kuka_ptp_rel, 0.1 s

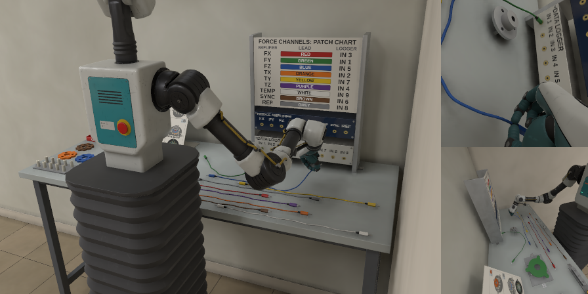R joints 14 35 89 45 -68 -58, 507 -440 62, 20 -35 -92, 67 73 -13, 0, tips 17 36 106, 19 52 108, 7 44 64, -10 42 58, -22 41 53. Torso joints 439. Base. Camera -928 -732 736, 84 41 -36, 42 -91 -5

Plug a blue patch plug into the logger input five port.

PTP_REL {A1 1.89, A2 -1.44, A3 -1.40, A4 -0.17, A5 -2.00, A6 -4.56}
GRIP(0.4)
